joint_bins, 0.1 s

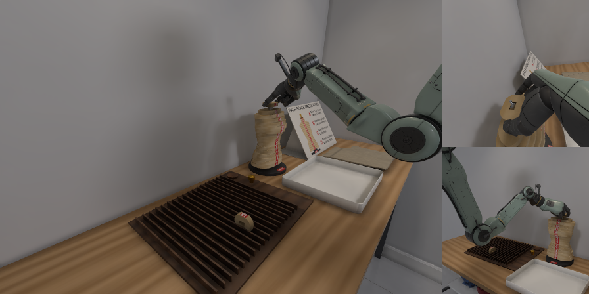R joints 22 13 111 -29 -71 92, 644 -315 315, 76 -13 -63, -18 -98 -1, 43, tips 18 13 149, 19 98 150, 8 54 76, -13 52 67. Torso joints 741. Camera 285 552 416, 57 -76 -31, -81 -59 -2

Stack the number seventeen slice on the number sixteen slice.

128 127 126 127 130 129 63 128 128 128 128 128 128 128 128 128 128 128 128 128
